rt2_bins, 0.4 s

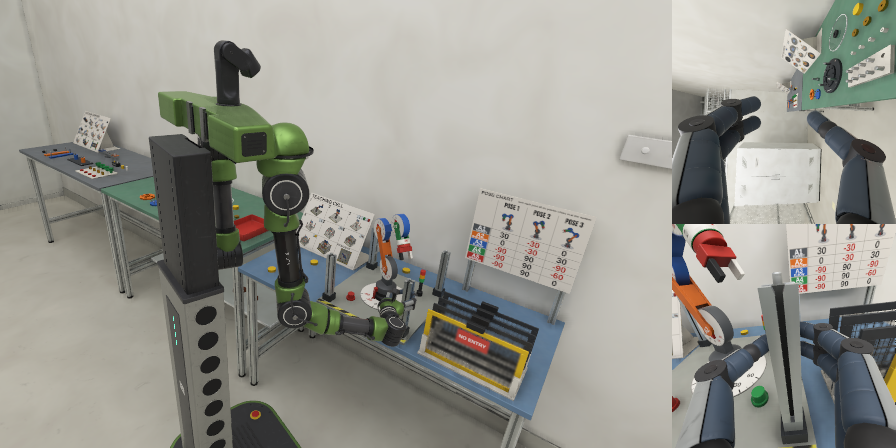R 593 -258 982, 97 25 0, 25 -97 -1, 22, tips 0 -20 144, 12 19 146, -12 19 146. L 180 660 1176, 22 97 -7, -2 -7 -100, 49, tips 0 34 146, 12 -33 146, -12 -32 146. Base. Camera -441 -1098 1842, 57 71 -41, 80 -60 6

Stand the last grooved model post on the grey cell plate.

0 127 128 124 128 128 128 240 128 128 128 128 128 128 128 128 128 128 128 128 128 128 128 155 128 128 128 128 128 128 128 128 128 128 128 128
